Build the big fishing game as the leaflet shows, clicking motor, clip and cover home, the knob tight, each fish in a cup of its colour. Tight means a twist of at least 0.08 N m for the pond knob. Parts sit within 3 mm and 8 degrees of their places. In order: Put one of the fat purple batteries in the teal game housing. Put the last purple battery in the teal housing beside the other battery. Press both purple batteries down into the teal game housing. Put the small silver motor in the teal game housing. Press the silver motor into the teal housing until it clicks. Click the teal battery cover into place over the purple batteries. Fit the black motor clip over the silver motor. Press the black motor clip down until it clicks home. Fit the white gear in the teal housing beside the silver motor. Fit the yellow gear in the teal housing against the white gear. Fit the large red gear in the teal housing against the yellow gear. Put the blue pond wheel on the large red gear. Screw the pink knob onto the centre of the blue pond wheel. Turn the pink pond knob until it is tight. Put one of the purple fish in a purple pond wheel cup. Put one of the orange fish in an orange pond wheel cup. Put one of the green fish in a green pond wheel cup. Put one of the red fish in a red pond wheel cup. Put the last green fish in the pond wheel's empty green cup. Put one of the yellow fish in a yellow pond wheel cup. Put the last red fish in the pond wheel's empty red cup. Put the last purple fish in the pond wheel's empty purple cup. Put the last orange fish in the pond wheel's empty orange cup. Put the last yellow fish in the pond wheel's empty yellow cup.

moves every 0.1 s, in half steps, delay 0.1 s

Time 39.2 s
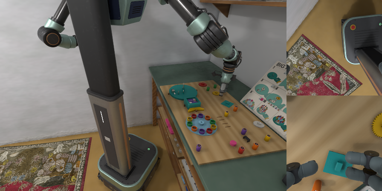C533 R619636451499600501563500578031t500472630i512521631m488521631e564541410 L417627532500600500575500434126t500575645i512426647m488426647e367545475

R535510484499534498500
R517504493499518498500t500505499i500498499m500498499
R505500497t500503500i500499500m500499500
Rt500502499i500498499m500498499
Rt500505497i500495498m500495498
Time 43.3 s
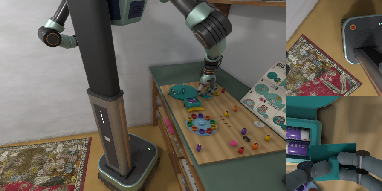C533 R582633448501600500596500526009t500487628i512512630m488512630e555529388 L417628532500600500575500434126t500575645i512426647m488426647e367545475

R434514501500518500500
R457510502498510501500
R479504500499504503500
hold
hold
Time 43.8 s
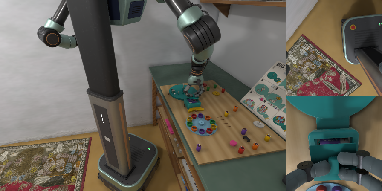C533 R570635448500600500599500515009t500487628i512512630m488512630e547533386 L416628532500600500575500434126t500575645i512426647m488426647e367545475

R501500502500500500500
hold
R498498501
R497508502504500502500
R497524502511502507500
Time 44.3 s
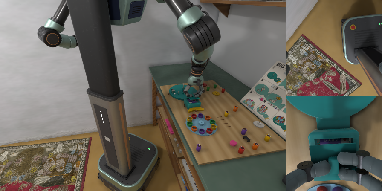C533 R570636448500600500599500515009t500487628i512512630m488512630e547533386 L417628532500600500575500434126t500575645i512426647m488426647e367545475

R497530502511502507500
R498524501
R500514500501498502500
R507504496
R507500496498500497500
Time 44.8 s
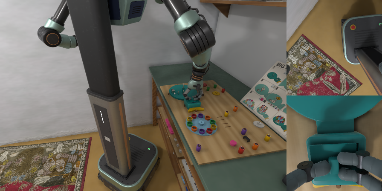C533 R570642448495600506599504515009t500487628i512512630m488512630e545536388 L417627532500600500575500434126t500575645i512426647m488426647e367545475

R502502499493500488500
R497504502490500487500
R497502502
R498502501
hold
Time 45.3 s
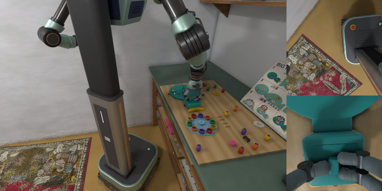C533 R570642448502600501599498515008t500487628i512512630m488512630e541539388 L416628532500600500575500434126t500575645i512426647m488426647e367545475

hold
R498506501
R498512501
R498516501
R500520500t500504500i500495498
R498518501t500505499i500495499
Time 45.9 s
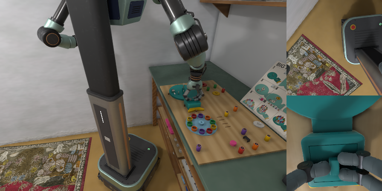C533 R570643448502600501599498516009t500487627i512512629m488512629e540540389 L416628532500600500575500434126t500575645i512426647m488426647e367545475

hold
hold
R498506501t500502500i500497500m500497500
R498494501t500500501i500499500m500499500
R498490501t500498500i500501500m500501500
R500482500t500497499i500503499m500503499
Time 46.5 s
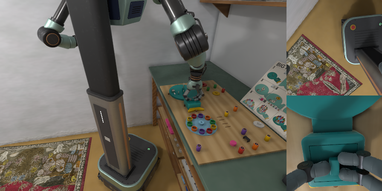C533 R570642448501600501599498515010t500486629i512513630m488513629e541539388 L417628532500600500575500434126t500575645i512426647m488426647e367545475

R500456500t500497498i500504499m500504499
R498438501t500496500i500505500m500504500
R498454501t500496501i500504501m500504501
Rt500497502
Ri500502501m500502501
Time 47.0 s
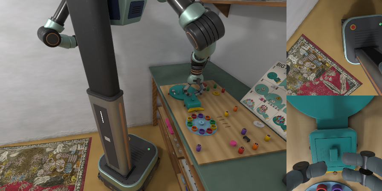C533 R570633448502600501599498515020t500481628i512518629m488518629e550529385 L416627532500600500575500434126t500575645i512426647m488426647e367545475

Rt500498501m500502501
R498498501t500499501i500502501m500502501
Rt500493507i500507507m500507507
Rt500478516i500523516m500523516
Rt500463517i500542517m500542517
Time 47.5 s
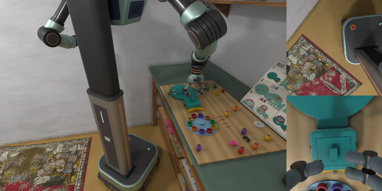C533 R570633448501600501599498515030t500476633i512523634m488523634e550529385 L416627532500600500575500434126t500575645i512426647m488426647e367545475

Rt500458510i500546509m500546509
Rt500470502
Rt500480498i500516498m500516498
hold
hold
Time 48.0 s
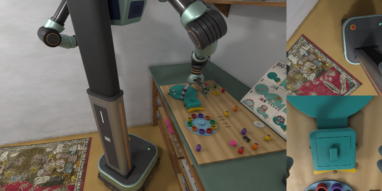C533 R570633448501600501599498515126t500426646i512573647m488573647e550529385 L417627532500600500575500434126t500575645i512426647m488426647e367545475

R524500498498462501500t500504500i500496500m500496500
R549500497497424502500t500512500i500488500m500488500
R567500496498404501500t500512500m500488500
R567502496500404500500t500510499i500490499m500489499
R567502496500402500500t500507499i500490499m500489499
